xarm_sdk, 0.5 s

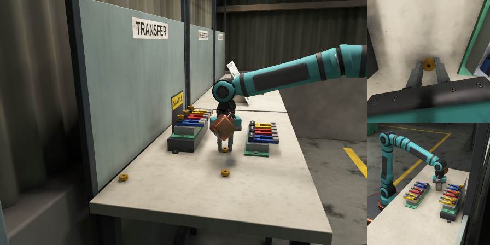R 592 -329 15, 0 0 -100, -100 3 0, 27. Base. Camera 869 699 406, -11 -96 -26, -99 12 -2
arm.set_servo_cartesian([591.6, -329.3, 15.2, 180.0, 0.1, -91.6])
arm.set_gripper_position(210)
base.move(0.0, 0.0, 0.0)

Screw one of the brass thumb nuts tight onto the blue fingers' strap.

arm.set_servo_cartesian([580.9, -330.0, 46.1, 179.8, 0.2, -87.6])
arm.set_gripper_position(2)
